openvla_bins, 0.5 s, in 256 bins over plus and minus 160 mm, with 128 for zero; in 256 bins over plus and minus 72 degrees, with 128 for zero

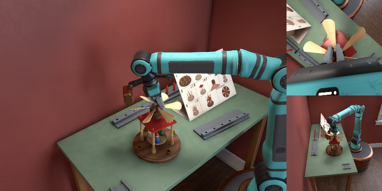R 83 38 1202, 39 76 53, 4 56 -83, 13. Camera 961, -4 -83 -56

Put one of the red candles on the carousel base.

129 113 119 128 128 129 30
